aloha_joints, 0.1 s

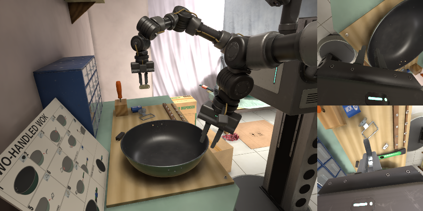R joints 121 16 -127 74 -73 36 55, 619 -227 209, 0 0 -100, -100 1 0, 13. L joints 115 44 -110 131 -64 0 44, 463 226 134, 22 -19 -96, 71 -64 29, 26. Torso joints 596. Base. Camera 695 733 475, -14 -92 -36, -98 17 -5
[2.004, 0.773, -1.921, 2.286, -1.124, -0.006, 0.776, 0.24, 2.117, 0.279, -2.209, 1.289, -1.266, 0.627, 0.953, 0.12, 0.596, 0.000, 0.000, 0.000]

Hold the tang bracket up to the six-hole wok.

[1.973, 0.764, -1.928, 2.274, -1.115, -0.035, 0.768, 0.24, 2.117, 0.278, -2.210, 1.286, -1.266, 0.629, 0.951, 0.00, 0.596, 0.000, 0.000, 0.000]
